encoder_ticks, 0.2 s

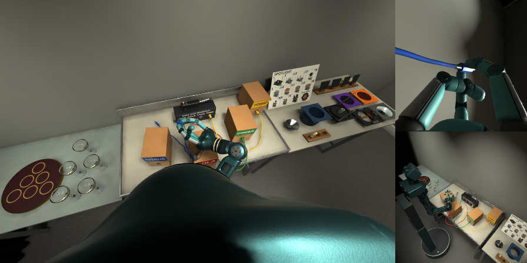R joints 49 -1 122 80 -107 -65, 405 -14 1256, 55 74 39, -29 -27 92, 24, tips 0 30 106, 16 9 154, -11 7 152. Torso joints 830. Base. Camera 96 -14 1709, 50 -10 -86, -20 -98 0
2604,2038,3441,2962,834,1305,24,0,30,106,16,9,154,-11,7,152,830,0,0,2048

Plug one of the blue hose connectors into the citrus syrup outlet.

2658,1972,3416,2916,805,1192,9,0,30,106,1,0,147,2,-1,145,830,0,0,2048
